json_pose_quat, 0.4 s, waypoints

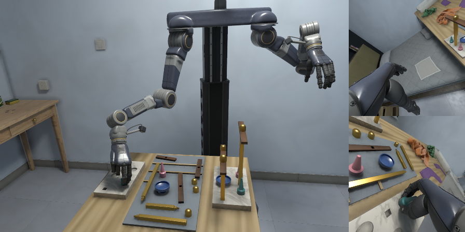R 534 -479 47, 3 -13 -99, 95 32 -1, 21, tips 15 29 124, 24 64 126, 6 66 125, -10 42 56, -22 42 51. L 372 329 347, 0 0 -100, -100 0 0, 96, tips 15 12 123, 21 -106 124, 4 -106 125, -13 -107 122, -28 -104 102. Base. Camera 1386 -288 605, -94 2 -34, 4 100 -5
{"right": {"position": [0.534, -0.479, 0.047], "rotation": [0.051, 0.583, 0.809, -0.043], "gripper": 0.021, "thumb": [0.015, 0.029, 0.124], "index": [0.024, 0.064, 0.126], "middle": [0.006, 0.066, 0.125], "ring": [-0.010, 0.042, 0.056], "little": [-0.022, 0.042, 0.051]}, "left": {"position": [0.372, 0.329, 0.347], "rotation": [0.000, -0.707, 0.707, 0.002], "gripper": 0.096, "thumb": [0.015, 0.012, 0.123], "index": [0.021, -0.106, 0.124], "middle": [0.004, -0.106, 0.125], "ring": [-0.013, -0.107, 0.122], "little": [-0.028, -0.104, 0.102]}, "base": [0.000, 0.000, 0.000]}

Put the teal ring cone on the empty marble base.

{"right": {"position": [0.533, -0.477, 0.043], "rotation": [0.045, 0.584, 0.810, -0.040], "gripper": 0.006, "thumb": [0.017, 0.043, 0.120], "index": [0.023, 0.056, 0.124], "middle": [0.006, 0.059, 0.122], "ring": [-0.010, 0.043, 0.056], "little": [-0.021, 0.042, 0.051]}, "left": {"position": [0.373, 0.328, 0.347]}}
